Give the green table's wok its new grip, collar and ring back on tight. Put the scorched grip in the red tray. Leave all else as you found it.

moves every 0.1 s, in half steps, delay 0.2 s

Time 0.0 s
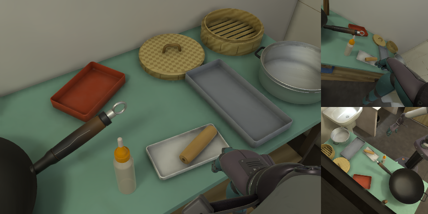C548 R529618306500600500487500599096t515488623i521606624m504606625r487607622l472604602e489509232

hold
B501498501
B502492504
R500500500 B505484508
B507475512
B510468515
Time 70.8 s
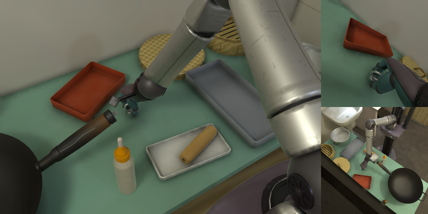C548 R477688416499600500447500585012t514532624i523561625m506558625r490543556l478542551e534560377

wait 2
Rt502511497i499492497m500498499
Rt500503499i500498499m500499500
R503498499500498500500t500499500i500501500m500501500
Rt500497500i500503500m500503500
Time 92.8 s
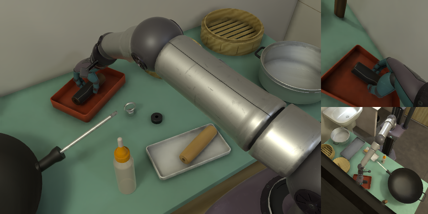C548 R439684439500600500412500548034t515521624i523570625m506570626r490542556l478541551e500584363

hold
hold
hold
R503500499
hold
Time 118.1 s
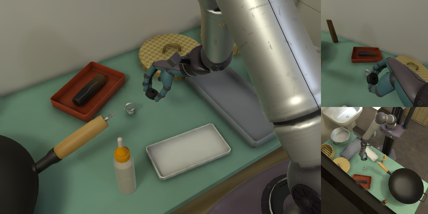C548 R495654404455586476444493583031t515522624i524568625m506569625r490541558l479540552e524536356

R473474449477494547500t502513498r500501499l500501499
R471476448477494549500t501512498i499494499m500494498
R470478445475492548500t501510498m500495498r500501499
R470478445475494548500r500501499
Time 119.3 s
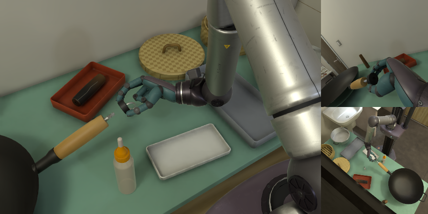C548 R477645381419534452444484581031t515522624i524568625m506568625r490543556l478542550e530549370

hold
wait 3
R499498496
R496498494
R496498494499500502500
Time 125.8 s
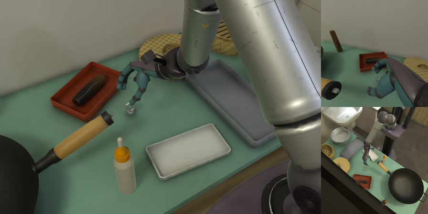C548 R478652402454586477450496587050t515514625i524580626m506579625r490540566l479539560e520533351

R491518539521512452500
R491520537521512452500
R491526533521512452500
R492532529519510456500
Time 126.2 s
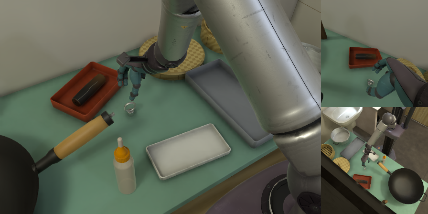C548 R477655409477597490455499589050t515514625i524580626m506579625r490540566l479539560e513533344

R495548528513508468500
R498566525
R500580517
R501584509
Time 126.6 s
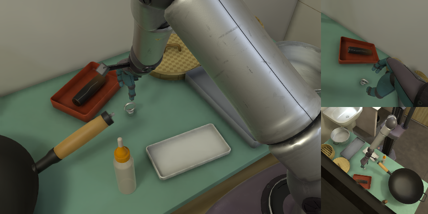C548 R477663414499600499460500592050t515514625i524580626m506579625r490540566l479539560e501540339

R501562503
R502536501
hold
hold
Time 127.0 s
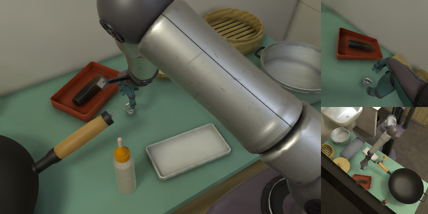C548 R476673415500600499460501592050t515514625i524580626m506579625r490540566l479539560e494550339

hold
hold
hold
R503518497t500505500i500494500m500495500
R505538498
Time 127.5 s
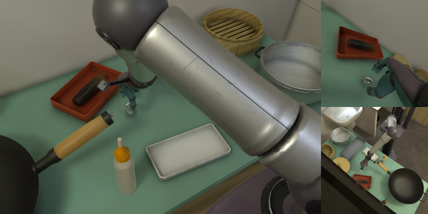C548 R476674416500600500460500592050t515514625i524580626m506579625r490540566l479539560e492553338

R505560498t500505500i500494500m500495500
R504568499t500505500i500493499m500495500
R503560499t500504500i500493500m500495500e473566499
R503546499t500504500i500493500m500495500e481550500
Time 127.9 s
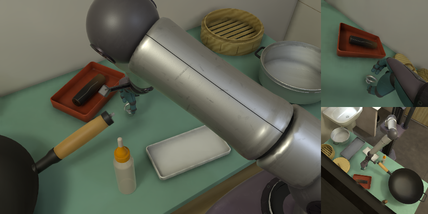C548 R477682415500600500460500592038t515520625i524572626m506573625r490540566l479539560e488560338

R502526501t500505500i500494500m500495500e489530501
Rt500505500i500493500m500495500e494518500
Rt500505500i500494500m500495500
Rt500505500i500494500m500495500
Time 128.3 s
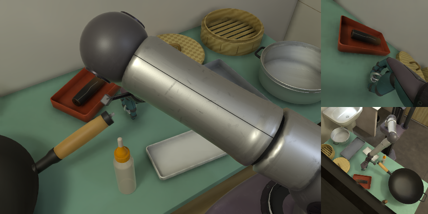C548 R477688415500600500460500592026t515524625i524564626m506567625r490540566l479539560e485566338

R503500499t500506500i500493500m500495500
Rt500501500i500497500m500495500
Ri499499499m500495500
Rt500504499i499496499m500499500
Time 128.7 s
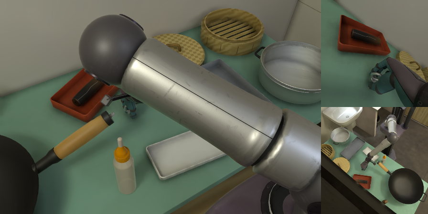C548 R477688416500600500460500592016t515528625i525559627m506561625r490540566l479539560e485567337

Rt501511497i499493498m500498498r500500499l500500499
R503498499t501517495i499491497m500496497r500500497l500500497
R503488499t502520494i498490496m500493496
R503474499499498502500t502518495m500492497r500500497l501500497e513474506
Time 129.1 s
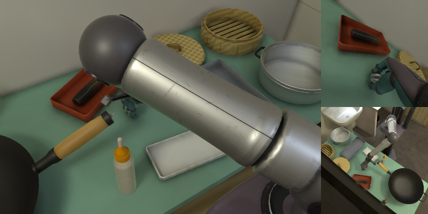C548 R477688415500600500460500592014t515529625i524556626m506560625r490540565l479539559e485567337

R504446499497494514500i497491497r500500497l501501498e530448519
R508424501493488525500l501501498e550428534
R510404501491484537500m499492496r500500497l500500498e567416544
R511398498489482543500
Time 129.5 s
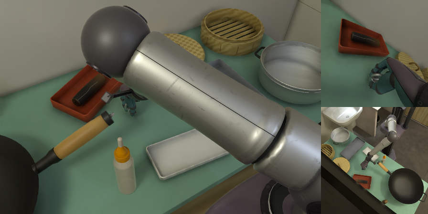C548 R477682415495600499458499591012t514531624i524556626m507560625r490540561l479540555e488561339

R512400489489482545500t503517495r500501497l500500498
R511406480486482546500
R514420473486482546500
R514436467486480546500r499501498l500501498
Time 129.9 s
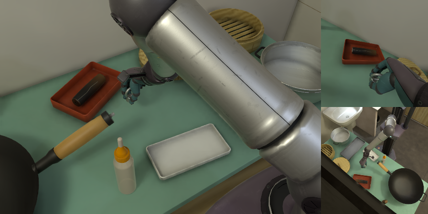C548 R477669415476597493451494587012t514530624i524556626m506560625r491541558l479540553e497551344

R516450461488480547500
R515458456488480547500
R515462450488482547500r500502499l500501500
R514464448486482546500
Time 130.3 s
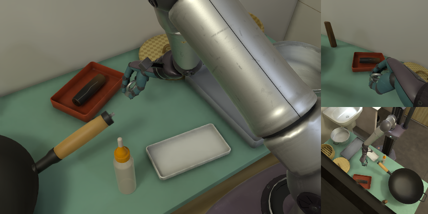C548 R478658408452586481444486582012t514530624i524556626m506560625r490542556l478541551e508545352

R515468444486482548500
R515468444486480548500
R514470441488480547500
R514470441488480547500
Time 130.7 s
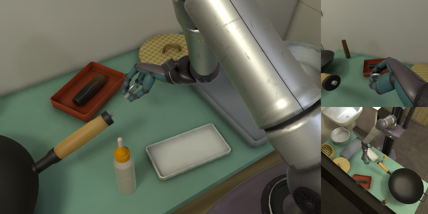C548 R479652399435570470441477577012t514530624i524556626m506560625r490543556l478542551e515546359

R514470441488482547500
R511472443486482546500e526542543
R506476445488484542500
R499482449490484537500
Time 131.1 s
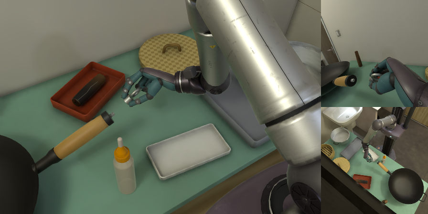C548 R480647391425553461440468573012t514530624i524556626m506560625r490543556l478542551e519550365

R484492454493490527500
R473502461
R476506473
R484504484499498502500
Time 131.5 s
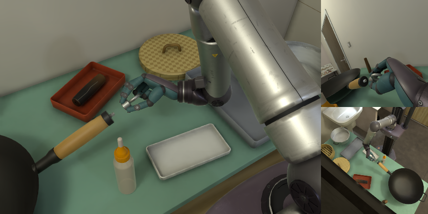C548 R479644383419536453441461571012t514530624i524556626m506560625r490543556l478542551e522556369

hold
hold
hold
hold
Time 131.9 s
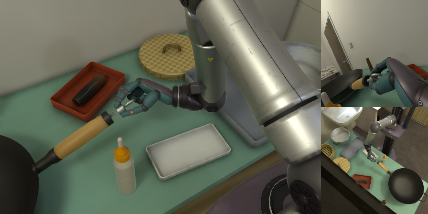C548 R476645380419534452441460570012t514530624i524556626m506560625r490543556l478542551e520557370

hold
R501500498
R499500497
R496500494
R496498494
R494498492
R496500494
